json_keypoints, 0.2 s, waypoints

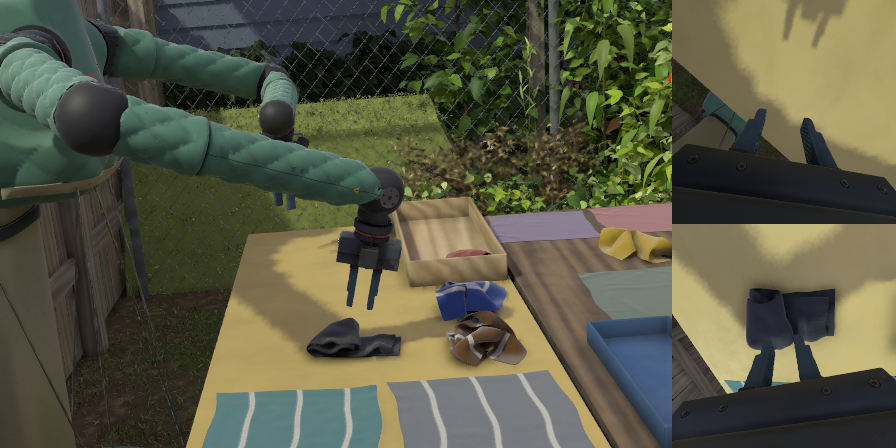R 753 -519 97, -23 0 -97, 97 -1 -23, 26. L 562 60 144, 0 0 -100, 63 -77 0, 45. Base. Camera 821 -2072 679, -6 96 -27, 100 4 -8
{"right": {"points": [780.5, -518.8, 213.4, 730.7, -518.5, 101.9, 775.6, -518.8, 91.3]}, "left": {"points": [562.2, 59.8, 263.6, 582.7, 34.8, 143.5, 541.3, 85.2, 143.7]}, "base": [0.0, 0.0, 0.000]}

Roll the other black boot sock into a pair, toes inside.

{"right": {"points": [747.0, -519.7, 215.5, 713.9, -519.1, 97.9, 759.8, -519.3, 94.0]}, "left": {"points": [561.8, 59.6, 264.0, 582.4, 34.6, 143.9, 541.0, 85.0, 144.1]}}
